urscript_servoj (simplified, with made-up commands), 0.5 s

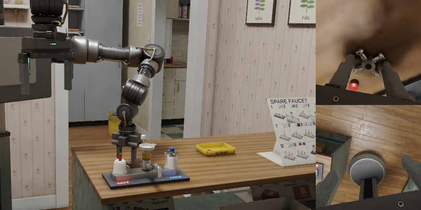R joints 130 6 -128 71 -74 47 148, 600 -156 397, 0 0 -100, 0 -100 0, 110. L joints 86 56 -122 124 -60 -21 -98, 362 361 21, 0 0 -100, 94 33 0, 48. Torso joints 767. Base. Camera 1433 -717 550, -64 75 -19, 76 65 4
right: servoj([2.2617, 0.1125, -2.2332, 1.2374, -1.2909, 0.8259, 2.5774])
right: rq_move(0)
left: servoj([1.5078, 0.9737, -2.1368, 2.1558, -1.0497, -0.3592, -1.7110])
left: rq_move(144)
set_torso([0.767])
set_base([0.000, 0.000, 0.0000])

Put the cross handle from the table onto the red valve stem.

left: servoj([1.4938, 0.9708, -2.1369, 2.1474, -1.0398, -0.3687, -1.7185])
left: rq_move(197)
set_base([0.000, 0.000, -0.0001])
